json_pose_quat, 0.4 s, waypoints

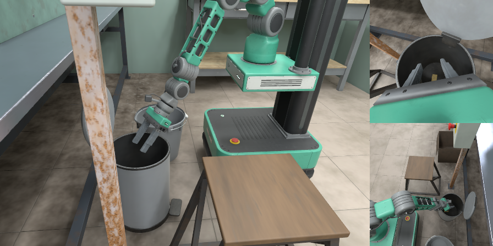R 599 288 365, 57 28 -77, 50 -87 5, 56. Camera 531 1130 945, -11 -86 -50, -99 11 3
{"arm": {"position": [0.599, 0.288, 0.365], "rotation": [0.065, -0.908, -0.251, -0.330], "gripper": 0.056}}

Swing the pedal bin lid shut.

{"arm": {"position": [0.627, 0.283, 0.445], "rotation": [-0.029, -0.884, -0.353, -0.305], "gripper": 0.040}}
